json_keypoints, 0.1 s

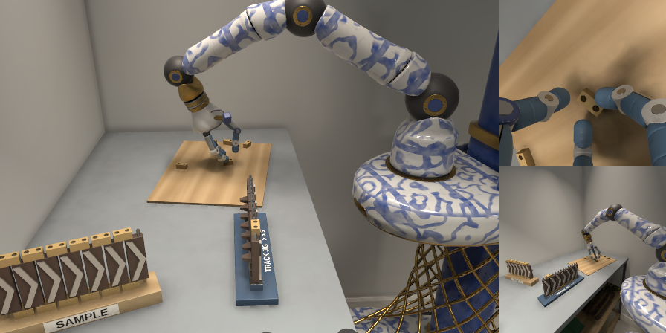R 483 -242 892, -44 1 -90, 90 0 -44, 27, tips 0 -22 147, 19 10 147, -19 11 147. Base. Camera 678 843 1375, -21 -88 -43, -97 24 -1
{"arm": {"points": [535.4, -242.8, 999.7, 461.5, -241.9, 902.3, 504.0, -241.7, 881.5], "thumb": [0.0, -21.6, 146.5], "index": [18.5, 10.4, 146.7], "middle": [-19.1, 11.3, 146.8]}, "base": [0.0, 0.0, 0.000]}

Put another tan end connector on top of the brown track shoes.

{"arm": {"points": [529.4, -242.8, 986.5, 455.6, -241.7, 889.0, 498.1, -241.7, 868.3], "thumb": [0.0, -21.1, 147.0], "index": [18.1, 10.5, 147.1], "middle": [-18.3, 10.7, 146.8]}, "base": [-0.1, 0.2, 0.000]}
